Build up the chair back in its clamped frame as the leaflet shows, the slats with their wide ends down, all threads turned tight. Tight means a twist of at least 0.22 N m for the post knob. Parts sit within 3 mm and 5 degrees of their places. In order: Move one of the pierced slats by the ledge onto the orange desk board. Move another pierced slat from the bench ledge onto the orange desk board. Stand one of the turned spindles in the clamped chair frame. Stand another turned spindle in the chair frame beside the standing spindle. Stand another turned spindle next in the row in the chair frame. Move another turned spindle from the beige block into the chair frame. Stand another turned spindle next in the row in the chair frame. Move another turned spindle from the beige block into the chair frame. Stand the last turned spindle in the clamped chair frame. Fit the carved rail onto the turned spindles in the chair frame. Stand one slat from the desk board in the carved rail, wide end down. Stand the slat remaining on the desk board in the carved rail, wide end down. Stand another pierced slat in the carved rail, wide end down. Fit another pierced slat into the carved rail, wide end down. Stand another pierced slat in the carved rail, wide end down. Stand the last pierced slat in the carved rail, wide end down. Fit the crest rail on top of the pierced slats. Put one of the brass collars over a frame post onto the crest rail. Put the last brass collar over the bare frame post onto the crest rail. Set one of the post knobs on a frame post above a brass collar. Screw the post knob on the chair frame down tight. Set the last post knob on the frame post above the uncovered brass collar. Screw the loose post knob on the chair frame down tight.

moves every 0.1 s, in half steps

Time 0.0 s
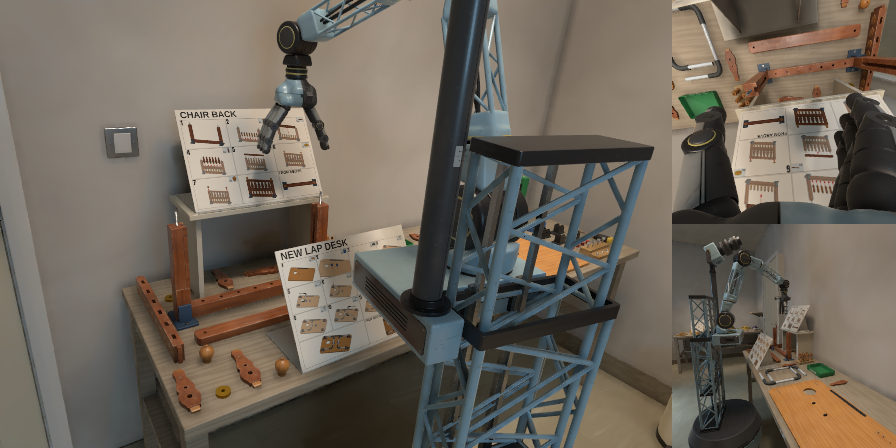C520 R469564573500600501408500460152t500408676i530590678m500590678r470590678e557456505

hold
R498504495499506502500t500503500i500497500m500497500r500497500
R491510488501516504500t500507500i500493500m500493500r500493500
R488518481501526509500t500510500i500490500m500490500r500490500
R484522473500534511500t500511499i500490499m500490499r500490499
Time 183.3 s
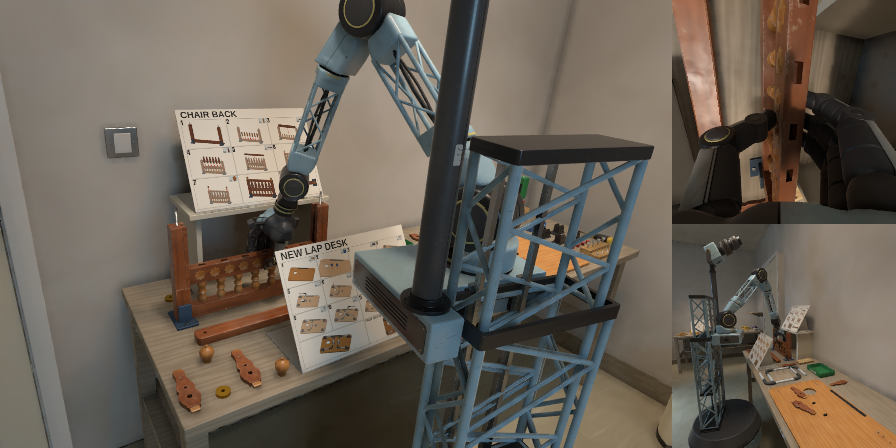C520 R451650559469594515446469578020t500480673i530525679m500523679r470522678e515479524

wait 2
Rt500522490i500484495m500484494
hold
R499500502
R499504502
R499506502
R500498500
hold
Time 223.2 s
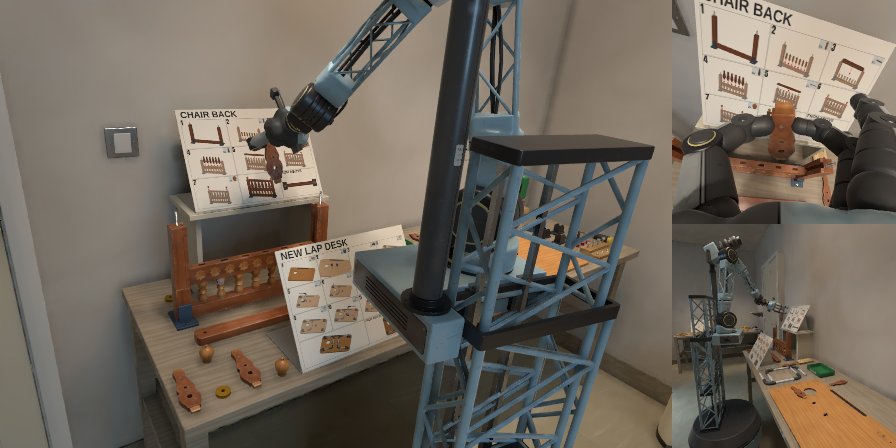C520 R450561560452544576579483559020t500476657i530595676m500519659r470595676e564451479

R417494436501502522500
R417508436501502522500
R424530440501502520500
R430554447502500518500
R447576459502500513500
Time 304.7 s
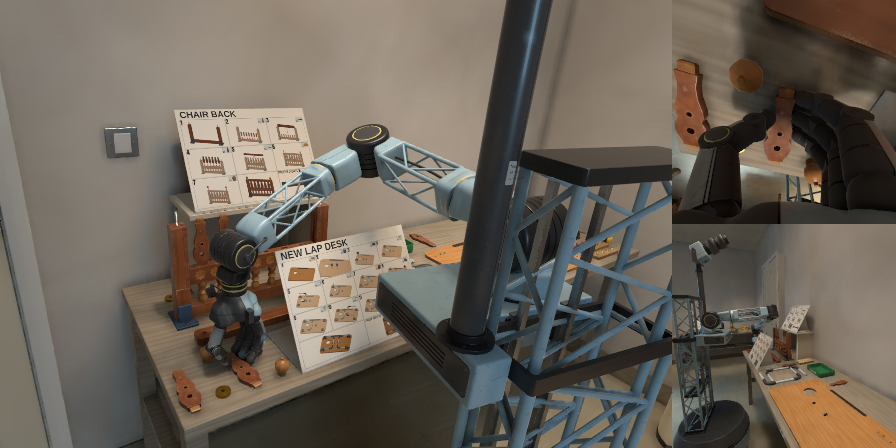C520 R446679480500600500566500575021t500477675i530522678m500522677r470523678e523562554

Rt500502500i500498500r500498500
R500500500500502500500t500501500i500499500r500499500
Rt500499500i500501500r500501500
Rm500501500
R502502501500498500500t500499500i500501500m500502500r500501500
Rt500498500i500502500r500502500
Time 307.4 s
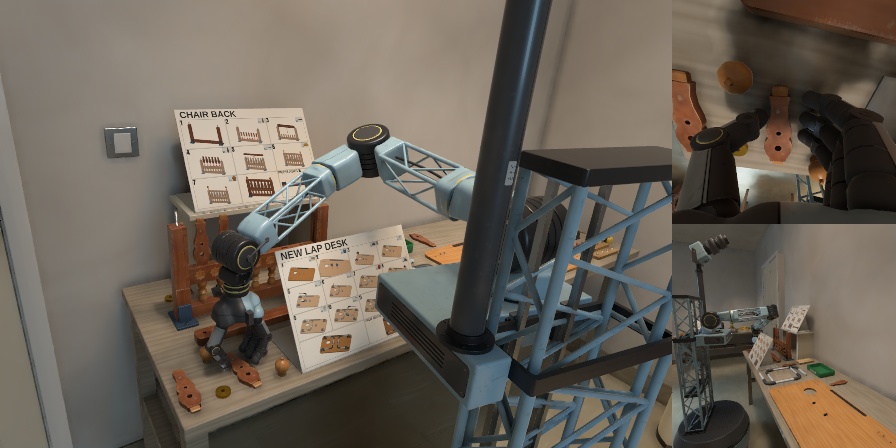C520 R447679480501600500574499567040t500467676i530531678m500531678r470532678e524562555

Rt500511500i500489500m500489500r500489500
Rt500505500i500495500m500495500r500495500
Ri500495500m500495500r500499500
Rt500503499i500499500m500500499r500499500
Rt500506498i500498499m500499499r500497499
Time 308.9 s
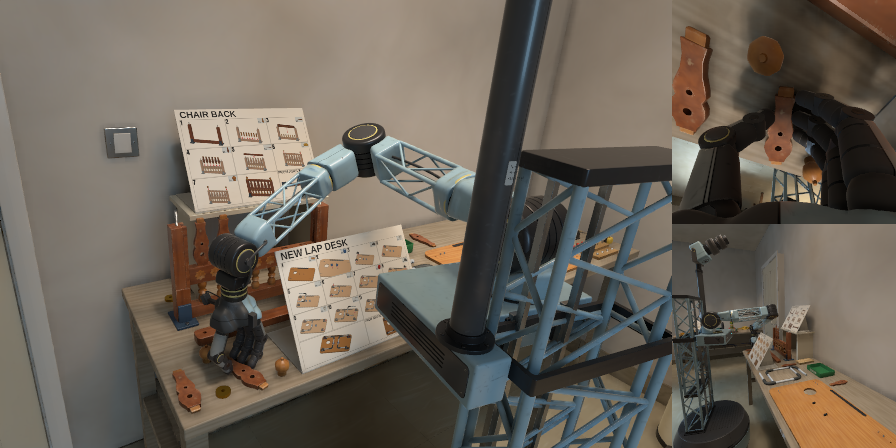C520 R447679475501600500554500584022t500475676i530523678m500521678r470525678e520561552

hold
Rt500503499i500498499r500498499
R500500500500502500500t500501500i500501500m500499500r500499500
R500500500500500500500t500499500m500501500r500501500
Rt500499500i500501500
Rt500499500i500501500m500502500r500501500
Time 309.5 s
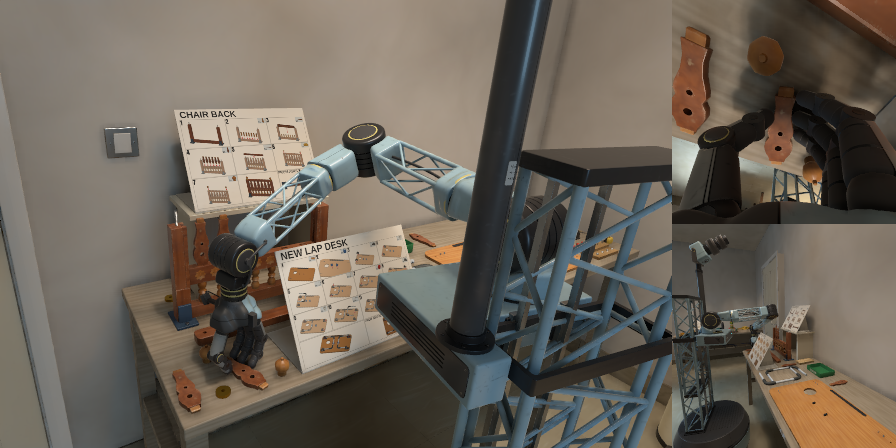C520 R447679475501600500554500584024t500474676i530524678m500521678r470526679e520561552

R500498500t500498500i500502500m500502500r500502500
R500488500t500494500i500505500m500506500r500505500
R500478500t500491500i500508500m500510500r500508500
R502474501r500505500
R502478501e506492502
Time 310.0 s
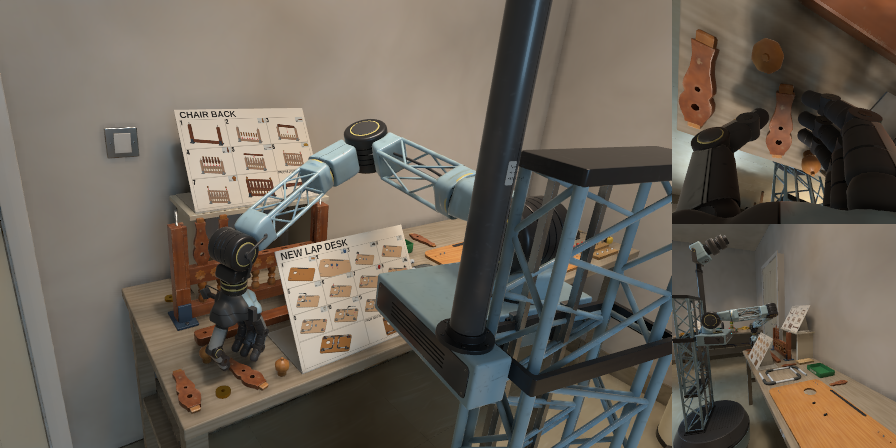C520 R447674475500600500555500584041t500466676i530532678m500531678r470533679e521558552

R500486500t500498500
Rr500500499
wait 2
Rt500497501i500505501m500503501r500505501
Rt500483505i500520503m500517504r500523504
Rt500462505i500552501m500536504r500556500
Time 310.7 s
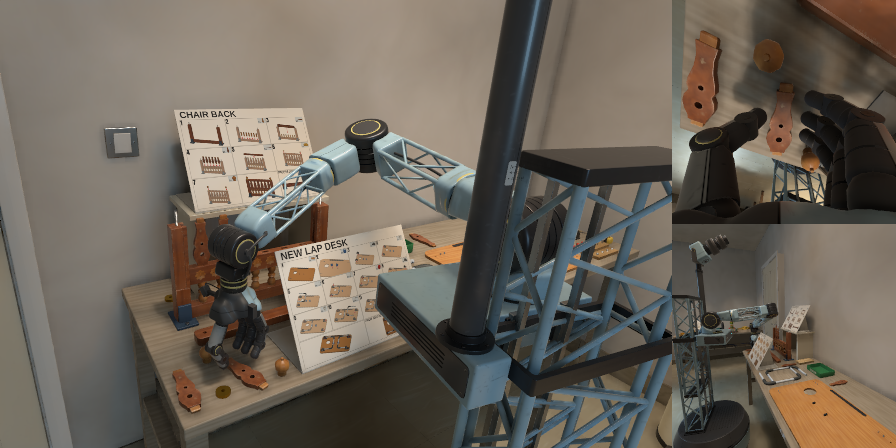C520 R447673475501600500555500584051t500462677i530538680m500536679r470539680e522558553

Rt500450500i500580482m500550500r500572488
Rt500456496i500569477m500540497r500562480
Rt500471494i500541479m500526495r500535483
Rt500486496i500517487r500516489
Rr500511491
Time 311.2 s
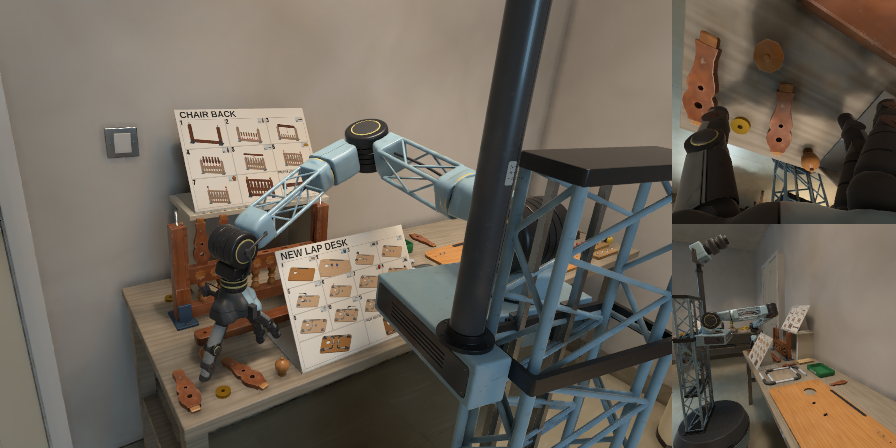C520 R447673475501600500555500584152t500409677i530621660m500589679r470616664e522558553

Rr500509493
R500500500497502497500t500503499m500497500
R497498503493504489500t500507500m500493500
R494500506490504481500t500510499m500490500
R491502507485504476500t500510499m500490500
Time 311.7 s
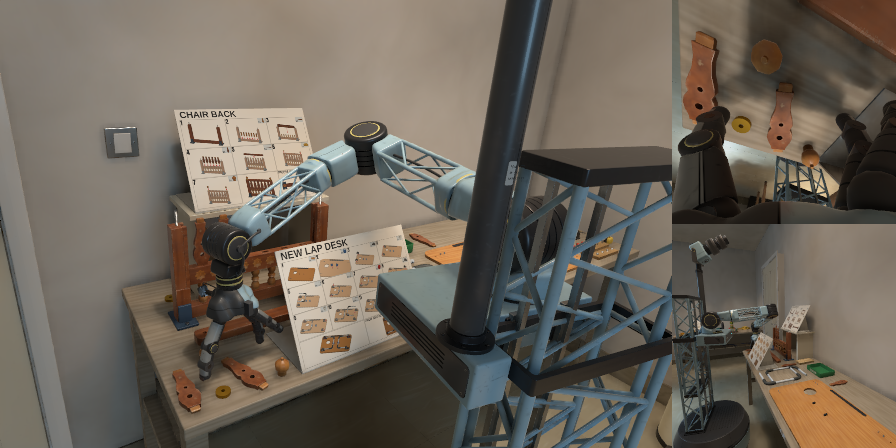C520 R446673476508600496556499583146t500414677i530624657m500583679r470625657e521560553

R491506507485506476500t500509499m500490499
R491508507487506478500t500508500m500489500
R492508505488504481500t500507500m500489500
R494508504491502484500t500507500m500489500
R497504503495502490500t500507500m500489500
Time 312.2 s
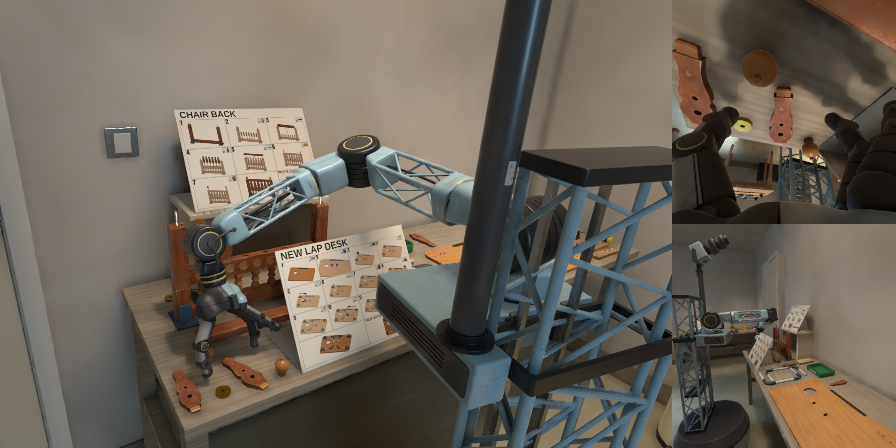C520 R445675477527595483559497580117t500426676i530624657m500567678r470625657e517569551

R500502500498502495500t500507500m500489500
R500500500t500508499m500489500
Rt500508499m500488500
Rt500509500m500488498
Rt500509500m500488493
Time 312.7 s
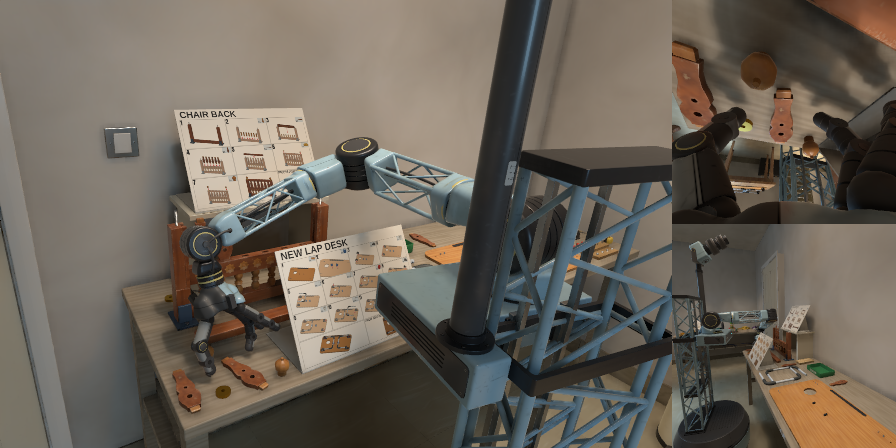C520 R445675477529594482560497580090t500436676i530624657m500550678r470625657e516570550

Rt500509500m500489488
Rt500509500m500489484
Rt500509500m500490489
Rt500510497m500491494
Rt500511492m500497498
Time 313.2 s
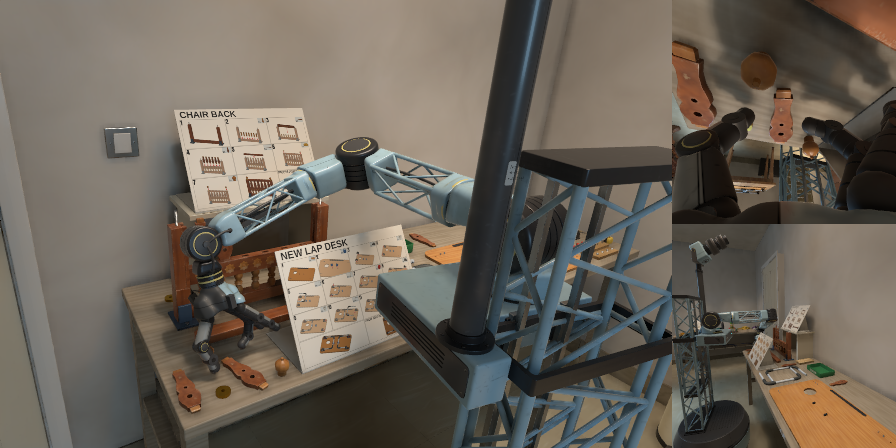C520 R445675477529594482560497580060t500449676i530624657m500532661r470625657e516570551

Rt500511487m500497499
Rt500511484
Rt500510488
Rt500508495
Rt500497505i500498502m500496499r500498501
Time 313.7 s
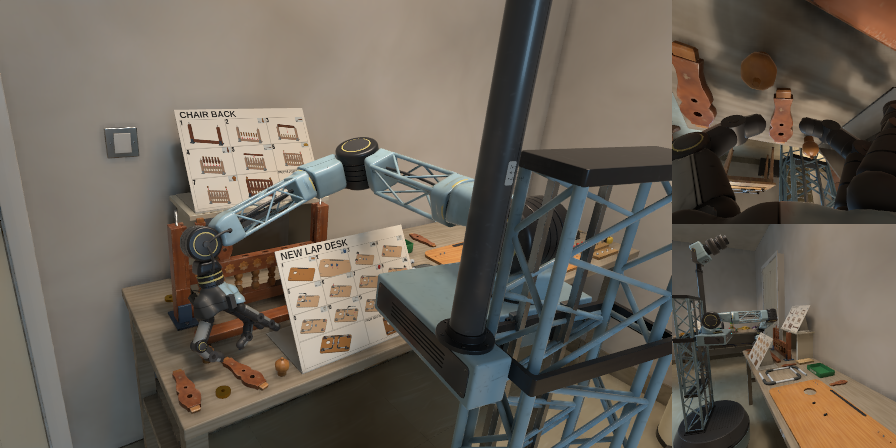C520 R445675477529594482560497580040t500466658i530624657m500529660r470625657e516570551

Rt500495504i500501500m500499500r500499500
Rt500499499
Rt500504496r500502499
hold
hold
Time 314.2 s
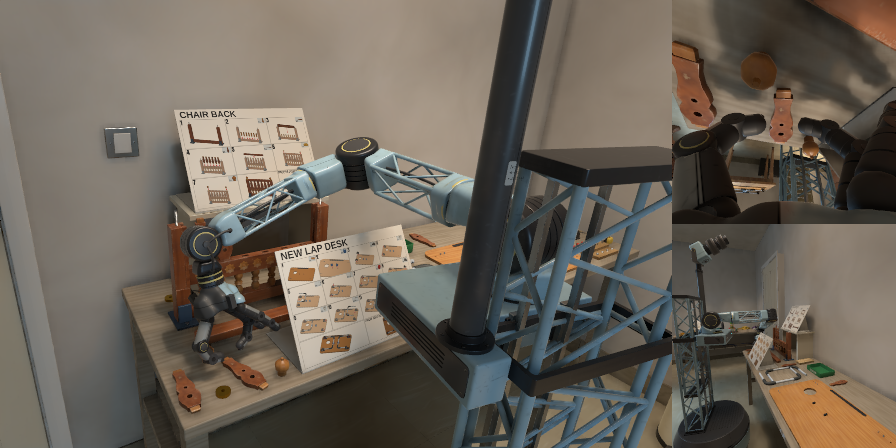C520 R445675477529594482560497580038t500466658i530625656m500528660r470625656e516570551

Rt500503500m500501500
hold
Rt500502500
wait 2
R502516501
R502534501
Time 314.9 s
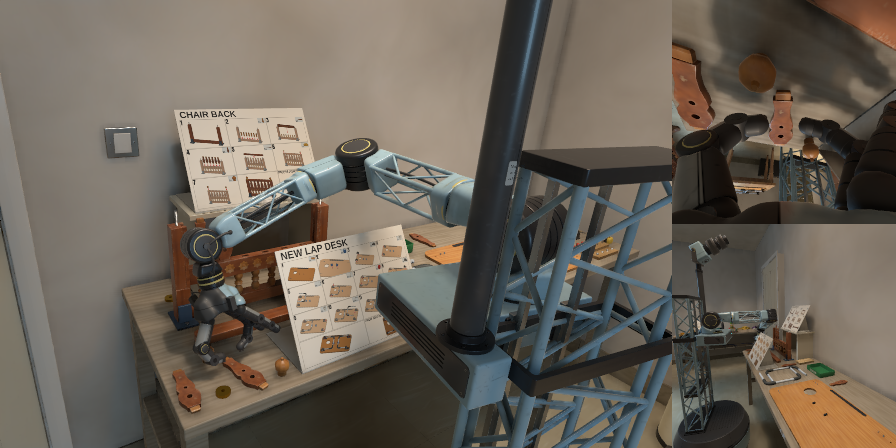C520 R445678477529594482560497580037t500469658i530625656m500529660r470625657e516571550

R503538499
R503528499
R502516501
hold
hold
hold
